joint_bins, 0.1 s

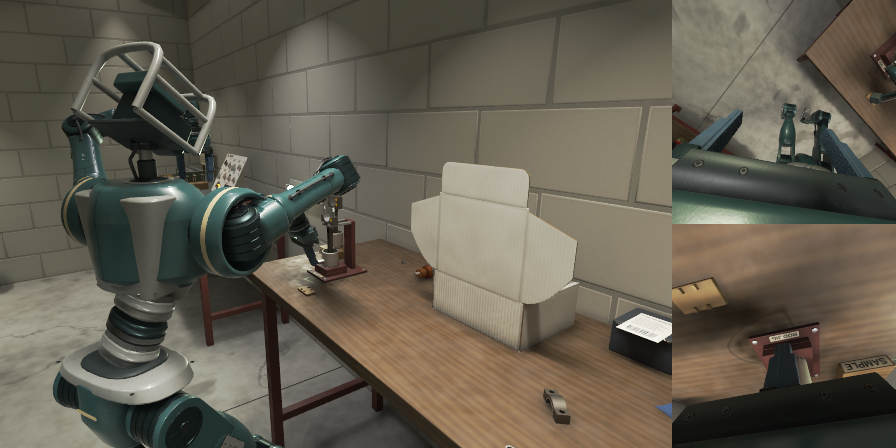R joints 107 16 -121 90 -93 69 -76, 536 -92 58, 30 -18 -94, 50 87 -1, 0. L joints 151 46 -122 99 131 -99 45, 389 243 343, 0 0 -100, 0 -100 0, 110. Torso joints 340. Base. Camera -564 -776 516, 85 46 -25, 47 -88 -2

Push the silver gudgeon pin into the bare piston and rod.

128 128 128 127 128 128 127 1 128 128 128 128 128 128 128 255 128 128 128 128
